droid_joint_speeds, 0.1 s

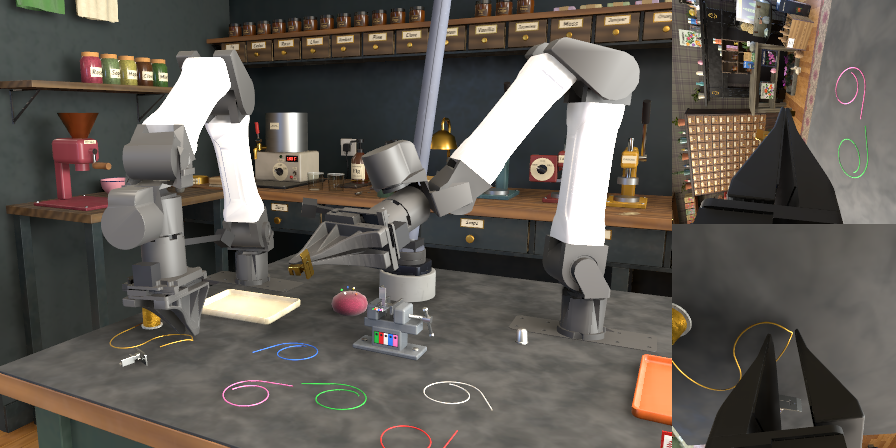R joints 17 22 102 56 88 8, 355 -196 880, 0 4 -100, -16 99 4, 20. L joints 57 -4 146 -30 131 103, 354 -9 998, 93 -24 -28, -26 9 -96, 1. Camera 975 381 1179, -87 -47 -18, -47 88 0

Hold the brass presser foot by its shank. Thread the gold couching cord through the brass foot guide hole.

[0.05, 0.13, -0.12, 0.01, 0.00, -0.18, 0.73, 0.00, 0.00, 0.00, 0.00, 0.00, 0.00, 1.00]
